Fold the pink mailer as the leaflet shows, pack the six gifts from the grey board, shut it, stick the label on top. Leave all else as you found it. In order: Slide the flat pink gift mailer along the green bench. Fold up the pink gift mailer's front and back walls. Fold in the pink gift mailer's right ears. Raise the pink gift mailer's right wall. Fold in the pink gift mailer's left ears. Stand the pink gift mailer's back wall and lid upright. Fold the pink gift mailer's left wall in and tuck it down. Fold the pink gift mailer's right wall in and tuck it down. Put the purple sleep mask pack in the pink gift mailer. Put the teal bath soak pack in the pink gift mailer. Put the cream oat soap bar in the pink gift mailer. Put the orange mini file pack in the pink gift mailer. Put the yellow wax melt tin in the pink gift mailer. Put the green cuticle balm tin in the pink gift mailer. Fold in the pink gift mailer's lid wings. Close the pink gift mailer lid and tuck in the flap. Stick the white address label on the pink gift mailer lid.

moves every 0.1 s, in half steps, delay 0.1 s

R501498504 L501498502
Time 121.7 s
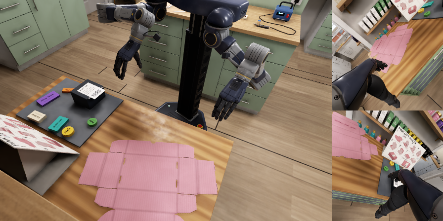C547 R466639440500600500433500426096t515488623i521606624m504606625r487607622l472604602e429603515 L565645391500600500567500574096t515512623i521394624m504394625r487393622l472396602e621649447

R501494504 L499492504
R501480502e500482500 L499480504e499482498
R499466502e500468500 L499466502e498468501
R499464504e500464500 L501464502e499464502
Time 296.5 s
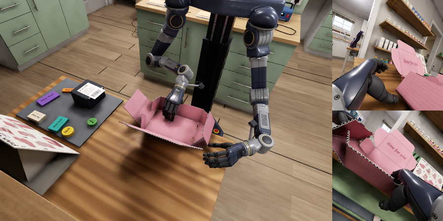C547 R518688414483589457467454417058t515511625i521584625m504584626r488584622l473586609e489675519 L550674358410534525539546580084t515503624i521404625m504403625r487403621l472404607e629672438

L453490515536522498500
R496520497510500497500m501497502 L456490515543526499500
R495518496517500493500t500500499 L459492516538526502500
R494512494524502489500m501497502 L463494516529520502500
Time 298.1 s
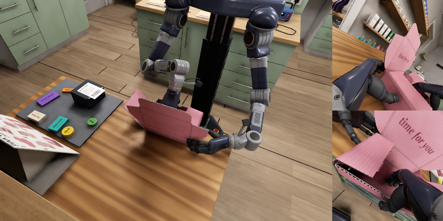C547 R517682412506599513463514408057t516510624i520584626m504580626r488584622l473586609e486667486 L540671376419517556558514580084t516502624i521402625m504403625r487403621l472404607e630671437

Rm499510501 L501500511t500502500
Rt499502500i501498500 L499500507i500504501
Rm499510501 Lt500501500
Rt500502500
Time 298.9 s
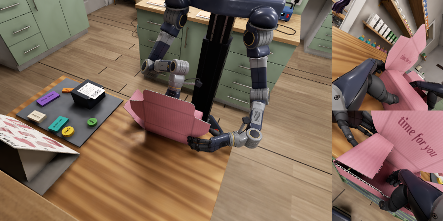C547 R517682412506599513463515408059t515510625i521584625m504584625r488584622l473586609e486667486 L540671377419517556558514580085t515503624i521404625m504403625r487403621l472404607e630672439

Ri501497501 L498500501503498498500i500503501
L497496504509498495500
Ri501496501m500508501 L497492506514496492500t500499500
Rt500501499 L493486508519490489500
R501516506 L491486512517482490500i500502500
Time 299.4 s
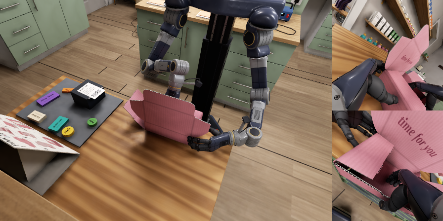C547 R517682412506599513463514408059t515510625i521584626m503585625r488584622l473586609e486667486 L540670378418516555557507582085t513504624i521404626m504403625r487403621l472404607e631672440

Ri501497500m500506501 L486490517509472495500t505498501
L483496519500466500500t509496502i500499500
Ri502500500m501504501 L480500518495472503500t512494502i500498500
Rm502503501 L482502512495482503500t514492503i500498500
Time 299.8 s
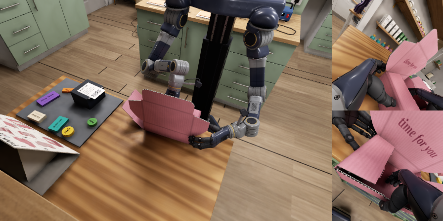C547 R516682412505599513462514409058t514511624i521580626m502587625r488584622l473586609e486667486 L540669379410516541541499591088t507508622i521406626m504403625r487403621l472404607e630676451

Rt501500501i501502500 L486502508497490502500t514490503
Ri500503500m503502502 L488500507t514489503
Ri500504500m503501502 Lt514489502
Ri500504500m503500502
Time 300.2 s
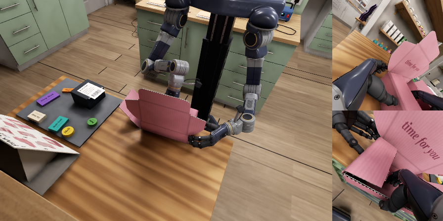C547 R516682412505599513462514409058t515511624i522580626m503587625r488584622l473586609e486667486 L538669380407516534535503594087t512506624i521404626m504403625r487403621l472404607e627678456

Ri500504500m502500502 Lt512491501
Rt500499500m502500502
Ri500504500m501500502 Lt506494501
Rm501499502 L489500504502512499500
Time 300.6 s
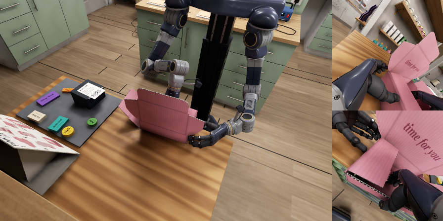C547 R516682412505599513462514409058t515511625i521582625m504586625r488584622l473586609e486667486 L538669380407516534535503594082t519501625i521404626m504403625r487403621l472404607e627678456

L488500502502530499500t503495501
L487496501507528496500t502497500e526472426
Rm501498502 L488488500512518493500t500499500
L490488503510506494500t498501500
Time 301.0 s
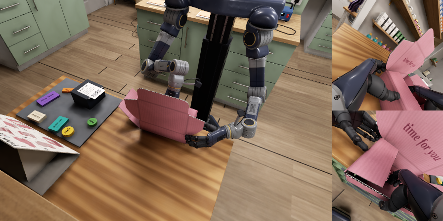C547 R516682412505599513462514408059t515510625i521584625m504585625r488584622l473586609e485667486 L536669380414516549550499587079t522498625i521403626m504403625r487403621l472404607e631674445

Rt500501500 L490492506507496496500t497502500
Rm501498501 L490496508503486498500t495503499
L491500509502480499500t495503499
L492502511497478502500t495503499
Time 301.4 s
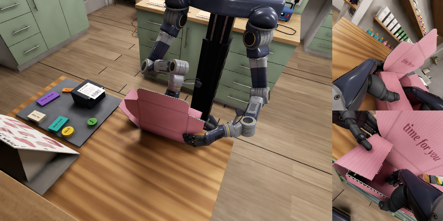C547 R516682412505599513462514408060t515510625i521584625m504585626r488584622l473586609e485667486 L534667381414516549548493587081t519500625i521403625m504403625r487403621l472404607e632673444

Rm500497501 L492504511493478504500
Ri500501500 L491506509489482504500t497502500i499501500
L494508506486486503500
Ri499500500 Lt497501500
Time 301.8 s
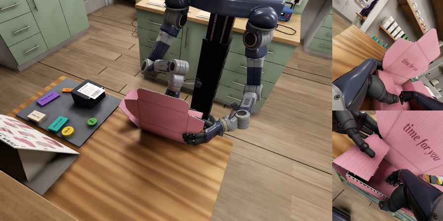C547 R516682412505599513462514408060t515510625i521584625m504585625r488584622l473586609e486667486 L533668382407515534534498594084t516503624i521403625m504403625r487403621l472404607e628678456

Rm501496501
L498504501498500501500t494500499
Rt500502500i500499500 Lt493500499i501501500
Rm501496501
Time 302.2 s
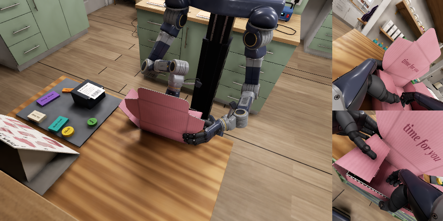C547 R516682412505599513463514408060t515510625i521584625m504584625r488584622l473586609e486667486 L532668382406516530531501595085t518503625i520404625m504403625r487403621l472404607e626679458

Lt492500499
L496506505t491500500
Rt500501499 L491506505
Ri501498500m500497500 L486506508t490499500i500499500
L483506510t490498499
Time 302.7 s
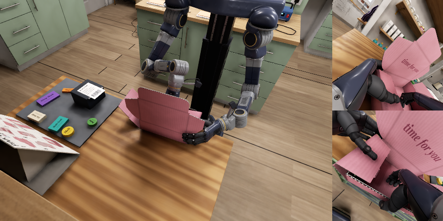C547 R516682412505599513463514408058t515511624i521585625m505583626r488584622l473586609e486667486 L531668383406515530531501595085t518504625i521404625m504403625r487403621l472404607e626679458

L478504510t490498499
L476504511t490498499
Rt501500501i501497501 L477502513
Rm499500501 L479502512t492497499i500501500
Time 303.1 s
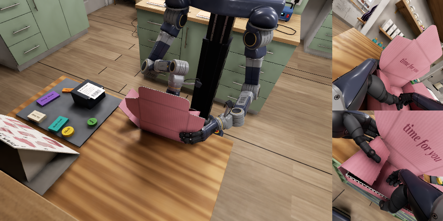C547 R516682412506599513462514408057t515511623i521585625m505581625r488584622l473586609e486667486 L528668383406516530530501595086t514504624i521403625m504403625r487403621l472403606e626679458

Rt501500501i501497501 L483504511
Rm499502500 Lt494497500
Ri501496500
Rm500503499
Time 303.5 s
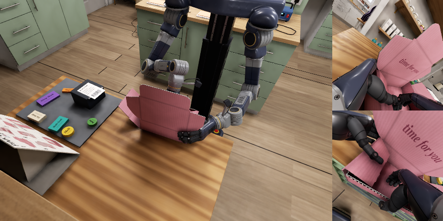C547 R516682412506599513462514408058t515510624i520585625m504581626r488584622l473586609e486667486 L527668384406516529530501596084t513502624i521404625m504403625r487403621l472402606e625679457

Ri502495500 Lt495498500
R505510509503498498500 L492504507
R506500510499496498500 L491502505t496498500l501501500
R504482511491496496500
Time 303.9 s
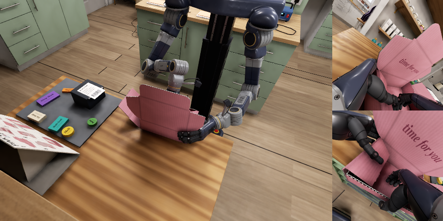C547 R516682412506599512463513408058t515510625i522583625m504584625r488584622l473586609e486667487 L527668384406516529530501595085t513503624i521404625m504403625r487403621l472402606e625679457

R503458510480498493500t500501500i500499500 L495502503
R507442508478498489500i499502500 L497500504t496498500
R511436503481498486500i499503500e492494498 Lt497497501i500500501
R519444497485500485500 Ll499498499
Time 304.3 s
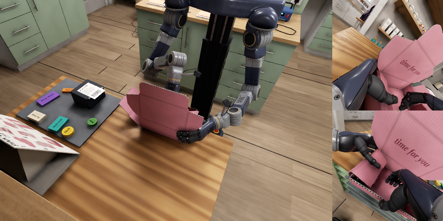C547 R518673413512599498465503406057t515510625i522581625m504584625r488584622l473586609e486669490 L526668384406516530530501595084t513503624i521404625m504403625r487403621l473404607e625679457

R526460490490500485500t500501500
R534480488495500487500 Lt498497500i500501500
R535502490497500490500 Ll500497499
R527516492497500495500
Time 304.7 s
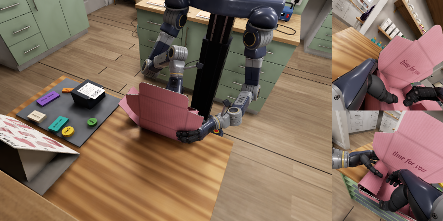C547 R525665411522597492465500406058t515511625i521583625m504584625r488584622l473586609e486668487 L526668384406516530531501595083t514502625i521404626m504403625r487403621l472404607e625679457

R516526496 Lt498499500l500497498
R511532499 L499502503l500499499
R504536500 Lt499500500
R503538501503500498500
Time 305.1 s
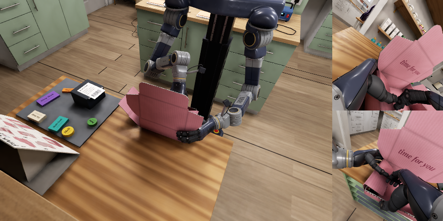C547 R528671409524597491465500406058t515510625i521583625m504584625r488584622l473586609e489670489 L526668384406516530531501595082t514501625i521404626m504403625r487403621l473404606e625679457

R502540499510500497500 Lt499501499i500501499l499498499
R501542497515500494500
R500540496520500491500 Li500499500l499497499
R496530497519500494500e490490485 L503500501t497501500
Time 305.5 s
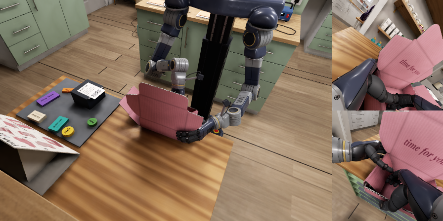C547 R528680409527596498465508407059t515510624i521583625m504584625r488584622l473586609e491672492 L525668384406516530531501595082t516501624i521405625m504403625r487403621l473405607e625679457

R496518497511500496500 L503498501504500500500t497502500
R498516501508500498500i500501500 L506496499512502498500l499500500e515494482
Rt499502500m500500501r499501501 L514490497524506494500i500501500l500501500
Rr498502501 L522492490526516493500t501500500
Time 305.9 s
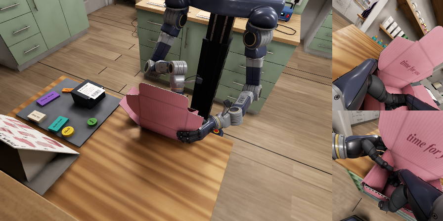C547 R528681408529596504465515407059t516509624i521583625m504583624r489583621l473586609e489670489 L527667384407515532532494595085t513503624i521403625m504403625r487403621l472402606e627678455

R499516503505500497500 L524498482515534494500
Rt499502500 L527500478503546498500
Rr497503501 L526504477496548505500t501500500
Rt499503500 L519510480484540513500
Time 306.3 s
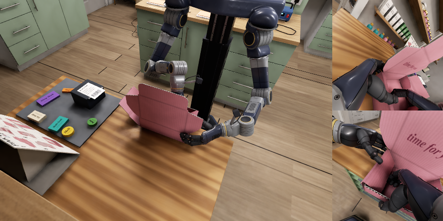C547 R528681408529596504465514407058t515509624i521583625m504583625r489582621l473586609e489670489 L533667381419514557555484582084t514503624i521404625m504403625r487403621l473406607e632671439

Rr497504502 L509516491473520522500
Rr497505502 L501520502472500524500
R500516504m500502501 L498516508477484517500
Rm500502501r497506502 L495510507487482510500
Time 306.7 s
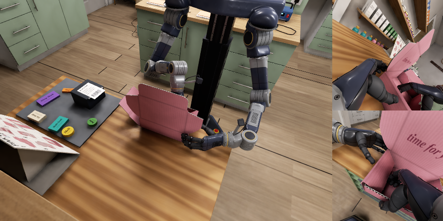C547 R528681408528596504465514407058t515510624i521583625m504582625r488582621l473586609e489670489 L535670380424514563565508576084t515503624i521404625m504403625r487403621l473406607e628669433

Rt500502500
Rm500502501r496506501
hold
Rr496507501 L498500501500498500500
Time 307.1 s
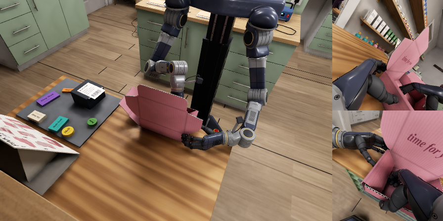C547 R528681408528596504465514407057t515511624i521583625m504583625r488582622l473586609e489670489 L534671380420514558560512579085t515503624i521404625m504403625r487403621l473406607e627673439

Rt500501500 Lt500499500
Rm501503501r496508501
R499514503 L497500502
R502508503507502496500
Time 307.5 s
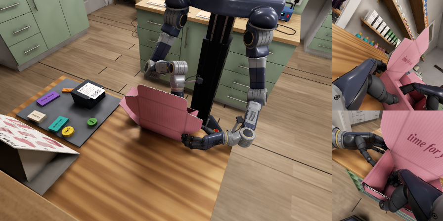C547 R528681408528596504465514407057t515511624i521583625m504583625r488582621l473586609e489670489 L534671380419514557559512580085t515503624i521404625m504403625r487403621l473406607e627673440

R504502503505506497500t501500500r496508501 L496502505498500501500
R510496501504506495500i501500501r497508501 L493502508t500498501
R515492498503504496500 L493500508498500501500
R523494496m500499499 L493500508
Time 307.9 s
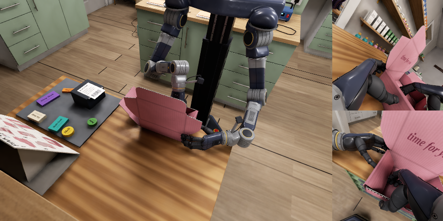C547 R529680408529595505462517409059t515511624i520585626m504585626r485586622l473586609e489670487 L534671380419514557559513580085t516504624i521404625m504403625r487403621l473406607e627673440

R526494493i502498500m500498499r499503500 L494500510498500501500
R526496493r500500499
R521500493t500499501r503496499 Lt498498500
R519502494i500499499r503494499 L496500505500498500500
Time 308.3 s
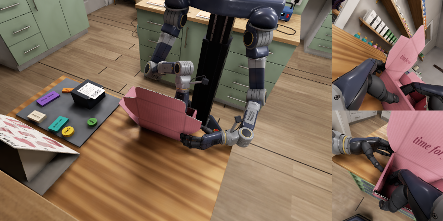C547 R534680406530595505462517409058t515511624i522583626m504584625r484590622l473586609e491668483 L533671381419514558559514579084t516503625i521403625m504403625r487403621l473406607e627673440

R518502495r503495500 L496500505500494500500
R515500494 L497502506500492500500
R513500495t500502500 L498500508498492501500i500502500
R514500497i501501500 L496500509498492501500
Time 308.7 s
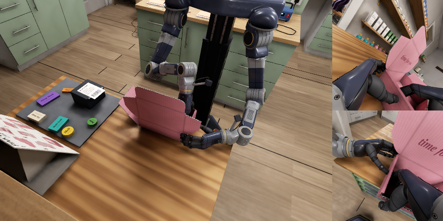C547 R537680405530595505461517409059t515509625i520582625m504584625r488584622l473586609e492667481 L533671381417514554556514582084t516503625i521403625m504403625r487403621l473406607e627674442

R512500498 L491502509500494500500t498499500
R511502499
R509506500500498500500t501503499
R509510500t502503499i504502501
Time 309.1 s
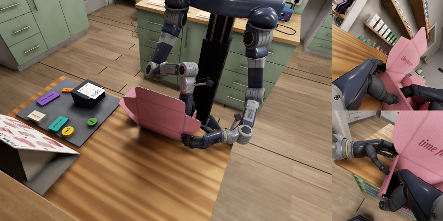C547 R538680405530595505460517410058t514509625i518581625m504584625r488584622l473586609e492667480 L533671381416513552554514583085t515503624i521404625m504403625r487403621l473406607e627675444

R509514500502496499500i504503501 Lt499497500i501501501
R510516501503496501500i505504501
R510518501
Ri506505501 Li500501500
